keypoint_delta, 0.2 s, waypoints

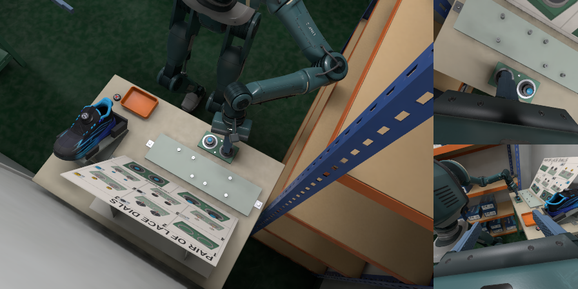R -386 768 748, 81 22 -54, -55 -2 -83, 110. L 47 965 337, -10 91 -39, -97 0 26, 0. Base. Camera 1015, 1 94 34, 100 -1 0

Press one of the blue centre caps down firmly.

R500500500 L500506499496501503504501501 B500500500
